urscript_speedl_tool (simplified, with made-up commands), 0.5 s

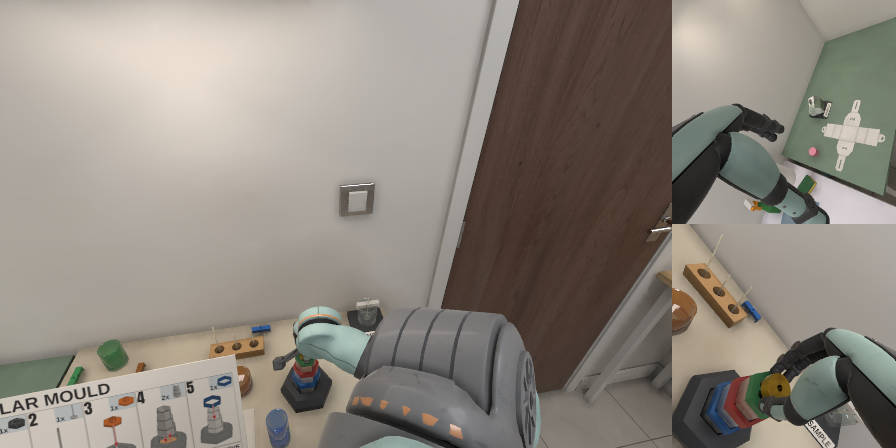R -70 642 454, 0 100 0, -32 0 95, 23, tips 13 22 104, 20 56 105, 5 58 105. L -472 190 -399, 0 100 0, 92 0 -39, 81, tips 13 10 103, 18 -89 104, 3 -90 105. Base. Head -67 33. Camera 787, 0 55 83, 100 0 0

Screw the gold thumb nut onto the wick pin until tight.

right: speedl(in_tool([0.001, 0.001, 0.001, 0.01, 0.00, 0.27]), a=5)
right: rq_move(165)
right: set_thumb([-0.005, -0.033, 0.007])
right: set_index([0.003, 0.020, 0.004])
right: set_middle([0.001, 0.019, 0.004])
left: speedl(in_tool([0.000, -0.002, 0.000, 0.00, 0.00, 0.00]), a=5)
left: rq_move(0)
left: set_thumb([0.000, 0.000, 0.000])
left: set_index([0.000, 0.000, 0.000])
left: set_middle([0.000, 0.000, 0.000])
set_base([0.000, 0.000, 0.000])
set_head([0.00, 0.00])
